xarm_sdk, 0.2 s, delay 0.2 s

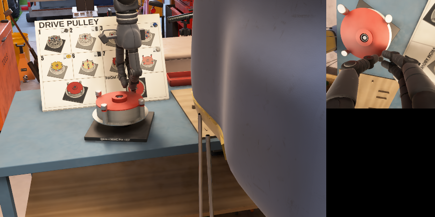R 648 182 122, 0 0 -100, 99 10 0, 6, tips 0 -16 177, 15 12 178, -15 12 178. Camera -428 410 534, 87 -26 -42, -30 -95 -2
arm.set_servo_cartesian([647.6, 181.7, 121.7, -180.0, 0.0, 95.9])
arm.set_gripper_position(33)
arm.move_thumb(0.0, -16.3, 177.4)
arm.move_index(15.2, 12.2, 177.8)
arm.move_middle(-15.2, 11.9, 177.7)

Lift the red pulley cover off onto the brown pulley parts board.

arm.set_servo_cartesian([647.4, 181.1, 142.2, -179.8, 0.5, 95.4])
arm.set_gripper_position(24)
arm.move_thumb(0.0, -14.3, 176.8)
arm.move_index(15.2, 12.6, 177.9)
arm.move_middle(-15.2, 12.3, 177.8)
